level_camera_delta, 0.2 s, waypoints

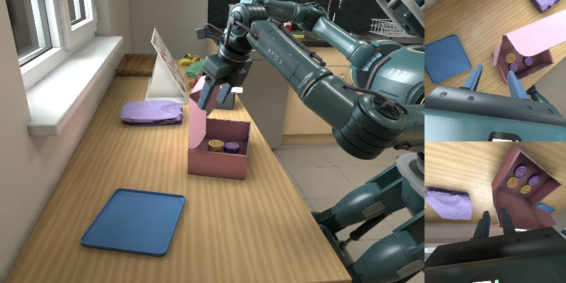R 52 249 1067, -36 91 -22, 53 0 -85, 24. L 10 252 746, -30 90 31, 70 -2 72, 55. Base. Camera 488, 2 43 90, 100 -4 0

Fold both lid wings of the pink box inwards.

R500500500500500500499 L500500500500500500469
